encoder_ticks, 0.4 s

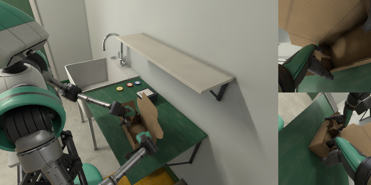R joints 3 36 -8 100 71 -67 -80, 436 -224 43, 31 3 -95, 14 99 8, 23, tips 15 27 125, 23 65 125, 6 66 125, -10 38 64, -22 39 59. L joints 35 4 -63 88 -9 -96 58, 447 -25 58, -1 27 -96, -100 -8 -1, 96, tips 15 8 124, 24 -108 123, 6 -106 125, -10 -40 67, -21 -39 60. Torso joints 370. Base. Camera 99 -642 807, 45 67 -59, 84 -53 5
2086,2458,1955,3185,2861,1284,1132,23,15,27,125,23,65,125,6,66,125,-10,38,64,-22,39,59,2446,2096,1328,3049,1949,955,2703,96,15,8,124,24,-108,123,6,-106,125,-10,-40,67,-21,-39,60,370,0,0,2048

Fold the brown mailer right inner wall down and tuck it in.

2112,2446,1925,3140,2847,1275,1131,23,15,27,125,23,65,125,6,65,125,-10,43,77,-21,39,59,2442,2094,1326,3048,1950,949,2702,83,15,9,124,24,-86,126,6,-86,126,-10,-41,67,-21,-39,60,369,0,0,2048
